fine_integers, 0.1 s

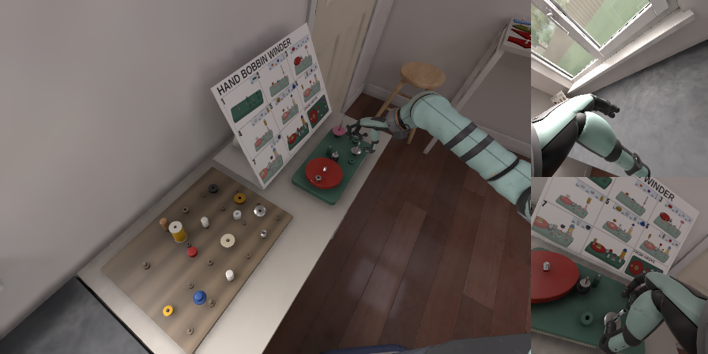R 81 -652 64, 23 13 -96, 56 -83 3, 28, tips 13 11 91, 13 67 92, 5 37 61. L 537 158 319, 0 0 -100, -100 0 0, 81, tips 13 10 103, 18 -89 104, 3 -90 105. Base. Camera 402 -136 612, -7 -60 -79, -100 8 3
8096,-65198,6356,-29281,-8955,-4053,2776,1297,1142,9089,1311,6698,9176,506,3658,6136,53732,15837,31856,22219,-22207,-64,8060,1275,1032,10332,1780,-8903,10426,344,-8951,10525,0,0,0

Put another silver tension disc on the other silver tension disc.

11344,-63260,8578,-28816,-10824,-3667,2818,1332,1131,9088,1311,6724,9180,507,3665,6179,53708,15879,31860,22216,-22204,-59,8060,1275,1032,10332,1780,-8903,10426,344,-8951,10525,-2,2,0
